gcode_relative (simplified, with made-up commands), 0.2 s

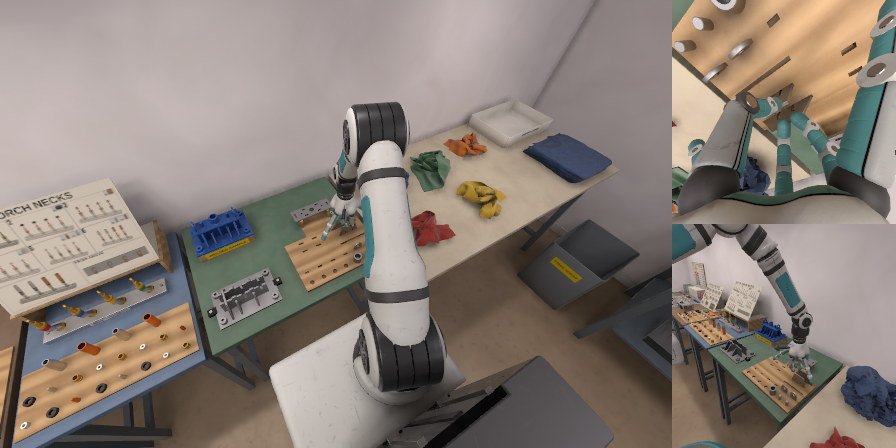R 580 -201 898, 0 0 -100, 100 3 0, 18, tips 0 -17 147, 113 -37 129, 10 14 147, -10 14 147, -113 -37 129. Base. Camera 9 149 1733, 54 -30 -79, -48 -88 0

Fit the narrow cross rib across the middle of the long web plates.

G91 G1 X3.0 Y-18.0 Z-6.7 A0.2 B-0.2 C-1.1 S18.6
